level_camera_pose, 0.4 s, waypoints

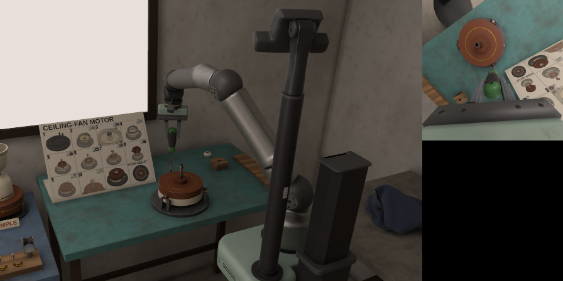R -106 704 1587, 0 100 1, -100 0 -7, 32. Camera 1748, 3 41 91, 100 -6 0
R473676647500600501400500493032

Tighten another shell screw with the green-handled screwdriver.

R473677647500600501435499576000
